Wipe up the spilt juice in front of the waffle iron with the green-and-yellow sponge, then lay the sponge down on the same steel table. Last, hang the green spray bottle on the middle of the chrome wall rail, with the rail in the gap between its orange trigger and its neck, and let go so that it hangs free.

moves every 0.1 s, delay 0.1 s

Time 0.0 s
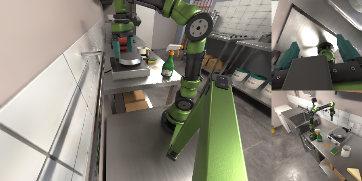C539 R487545376500600500553500585094e553512342

hold
R507498505501504500500
R519495513502510501500
R529493519502516502500
R533493522502518502500
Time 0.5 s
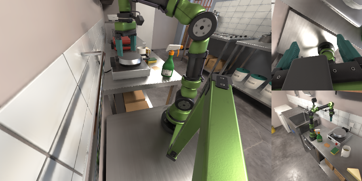C539 R494543380498600502564499577094e557512341

R534492523503519501500
R535492524504519501500
R535491524503519502500
R535492523503519502500
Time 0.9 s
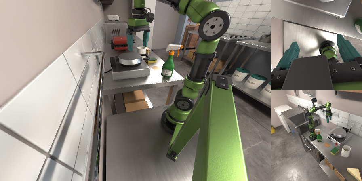C539 R509540390497600507583498556094e564511338

R535492523503519501500
R535492523503519501500
R535491524503519501500
R535491524504519502500
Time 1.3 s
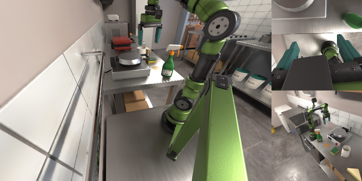C539 R522537399497599511594499534094e567511337

R535492523504518502500
R534492523503518501500
R525494517502514501500
R512498507
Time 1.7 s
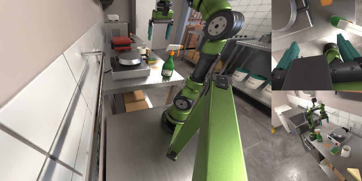C539 R537533409499599517600500506094e568511337

hold
R499500500
hold
R496505511500505500500
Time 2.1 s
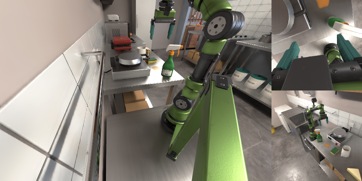C539 R538533410499598517600500505094e568511337

R491512528499513501500
R490518540498518502500
R491521543499519502500
R494524542499519502500
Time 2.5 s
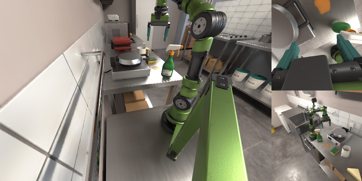C539 R534538422500599515599502486094e561512344

R497526541499519502500
R501527540499520502500
R503529539500520502500
R505531538500520503500
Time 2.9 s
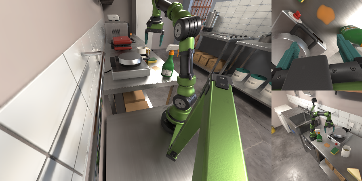C539 R534550439502599513591504459094e550515358

R506531537499519503500
R508532537499519502500
R508532537499519502500
R508532537500519502500
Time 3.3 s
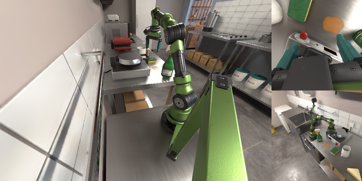C539 R537565457502599510573506432094e544524375

R508532538500519502500
R507531536499519502500
R506529532499517502500
R504520523500512502500
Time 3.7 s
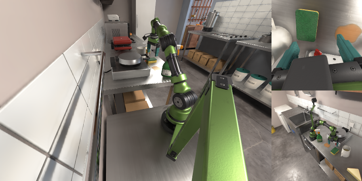C539 R539577470502600508554506416094e543534388

R502509510
hold
R500499500
hold
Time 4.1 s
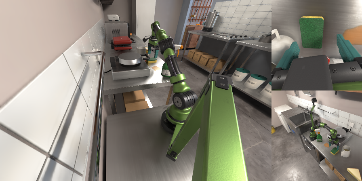C539 R540580474501600509547507412094e544540394

hold
R500508502
R500520504
R500528506
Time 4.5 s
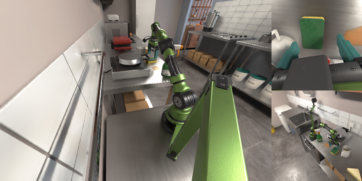C539 R540583475501600509548507412094e544540394

R500528506500499500500
R500523505
R500517503
R500510502
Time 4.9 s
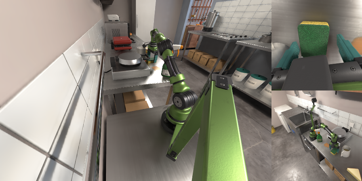C539 R540593477501600509548507413094e543542395

hold
hold
R500499500500500500460
R500499500500500500460
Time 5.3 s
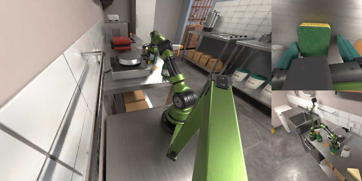C539 R540595478501600509548507413094e543542395

R500500500500500500460
hold
R500500500500500500464
hold
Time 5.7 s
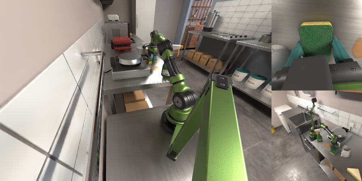C539 R540595478501600509548507413060e543542395

hold
hold
hold
hold
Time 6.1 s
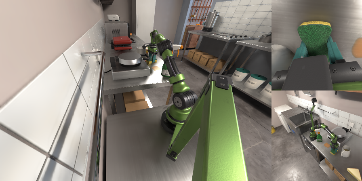C539 R540595478501600509548507413047e543542395

R501494492499503499496
R502488483498506499500
R503492473498508499500
R503502465498508499500
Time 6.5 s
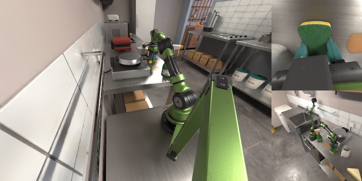C539 R541592473502600507543505410045e542539392

R503510462498508499496
R504513462498507499500
R506509462499505499500
R507504461499502500500
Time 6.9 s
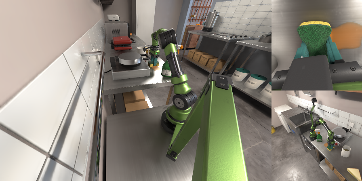C539 R543596455504600505533504406044e540526375

R508503461498500500496
R509503461
R509502463499500499506
R510502467
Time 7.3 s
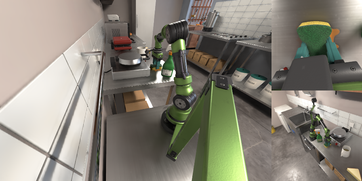C539 R546596440504600505533504406043e546517362

R511502478498500500506
R512502492
R507503509499500499506
R501503524
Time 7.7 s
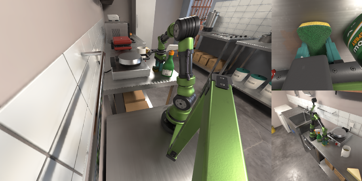C539 R550596434503600504533503406041e549515357

R495503534500500500506
R493503538500500500500
R492503539500500500506
R491503537
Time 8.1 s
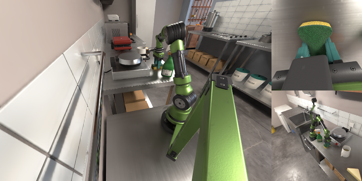C539 R548596450504600504532502405040e542523372

R494503524
R498503510
hold
hold
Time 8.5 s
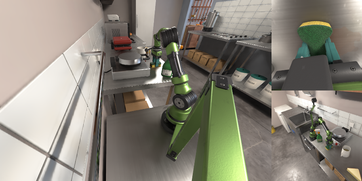C539 R546596456504600504532502405040e541526377

R496503492500507500500
R493503482500515500500
R492503477500519500500
R494503480499519500500
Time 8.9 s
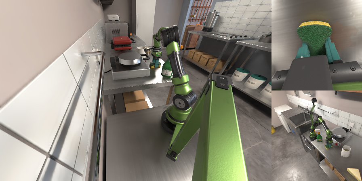C539 R545596451504600504519504402040e540524373

R494503496499515500500
R493503513498511500500
R494503525499506500500
R496503529500502500506
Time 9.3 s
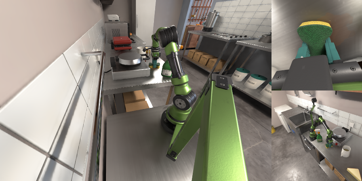C539 R542596451505600502499502400040e538525372

R499503520
hold
hold
hold
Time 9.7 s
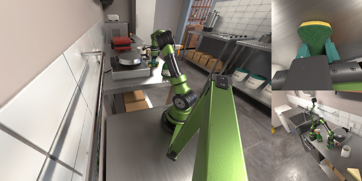C539 R542596457505600502498503400039e537529379

hold
hold
R508491509500506500500
R517483516500513500500
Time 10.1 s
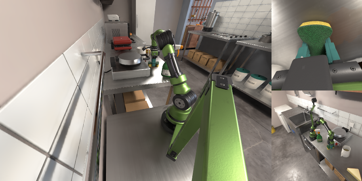C539 R542596458505600502497502400039e537529379

R523489520500517500500
R523501520500518500500
R518510516500514500500
R512513510501509500539
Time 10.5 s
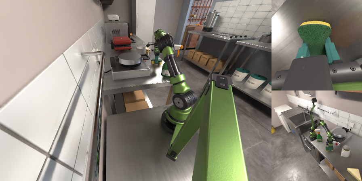C539 R551593466506600501473502404039e539535387

R506509505501505500500
hold
hold
hold
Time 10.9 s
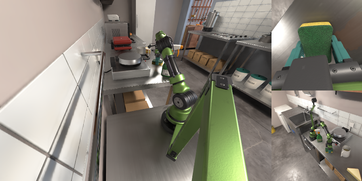C539 R554596467506600501467503406078e540537390

R500500500
hold
hold
R500481498499500499500
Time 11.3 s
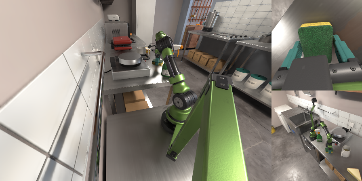C539 R554596468506600501467503406078e540537390

R499462495499500499486
R498455486499501498500
R497458475
R495460468499501498500
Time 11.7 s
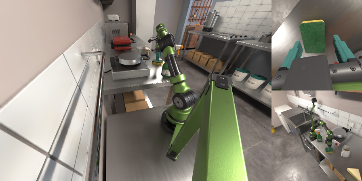C539 R553581463508600500466502406078e541535388

R495461465498501498500
R495462463498501498500
R495463463498501498500
R495463463498500498500
